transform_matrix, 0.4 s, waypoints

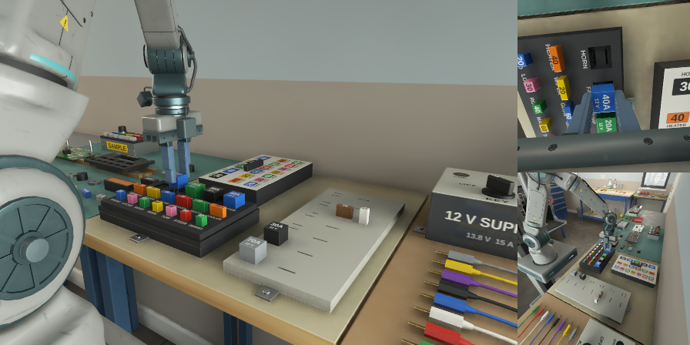R 450 219 71, 0 -1 -100, 100 1 0, 27. Base. Camera -12 -294 275, 79 54 -29, 57 -82 0
matrix: -0.006 1.000 0.002 0.450 1.000 0.006 -0.015 0.219 -0.015 0.002 -1.000 0.071; gripper: 0.027
base: 0.000 0.000 0.000

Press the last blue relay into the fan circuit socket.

matrix: -0.002 1.000 -0.001 0.450 1.000 0.002 -0.001 0.219 -0.001 -0.001 -1.000 0.065; gripper: 0.000
